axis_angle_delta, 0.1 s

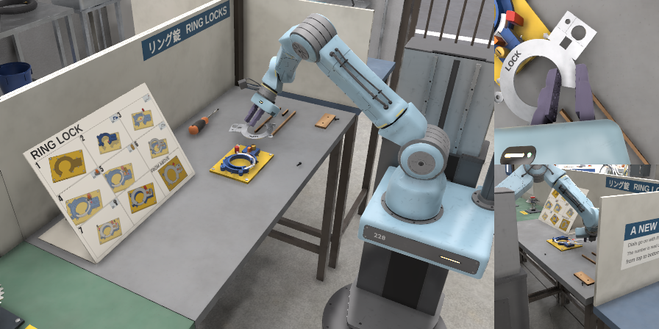R -30 -562 916, 55 -34 -76, -49 -87 3, 19. Camera 1214 113 1679, -73 -40 -55, -48 88 0

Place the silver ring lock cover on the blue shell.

position: 1.4 -0.7 1.7; rotation: 0.31 0.38 -0.87 14.1; gripper: 0.0
